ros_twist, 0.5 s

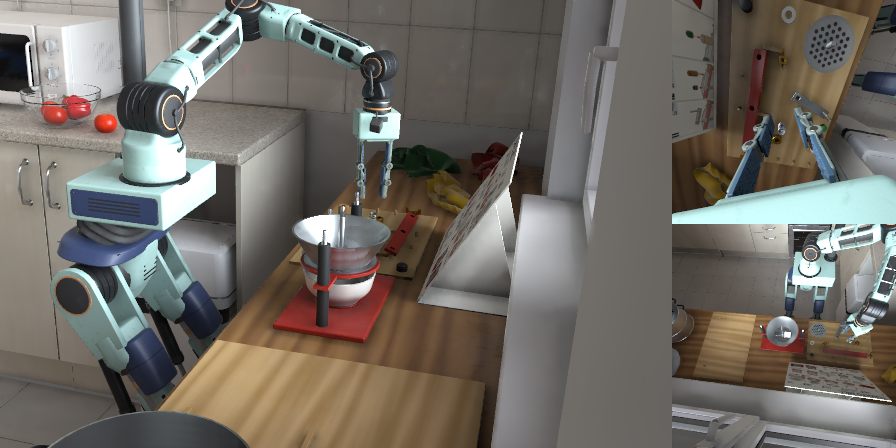R 455 239 126, 0 0 -100, -89 -45 0, 38. Base. Camera 794 -1444 663, -23 91 -34, 97 26 3

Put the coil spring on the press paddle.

twist: {linear: {x: -0.009, y: 0.104, z: -0.061}, angular: {x: 0.00, y: 0.00, z: 0.10}}
gripper: {position: 0.038}
cmd_vel: {linear: {x: 0.000, y: 0.000}, angular: {z: 0.000}}
